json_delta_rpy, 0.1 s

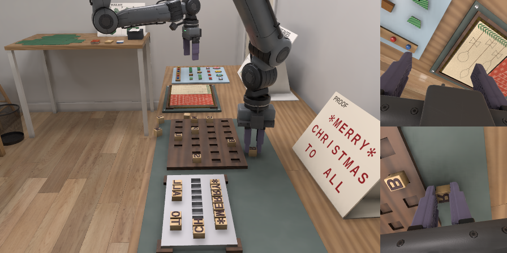R 317 -429 33, 0 0 -100, 90 -44 0, 22. L 395 242 148, 0 0 -100, 0 -100 0, 94. Base. Camera -122 -1081 465, 32 84 -43, 93 -36 -1

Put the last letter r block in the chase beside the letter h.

{"right": {"position": {"x": -0.4, "y": 0.1, "z": -0.2}, "grip": 0.13}}
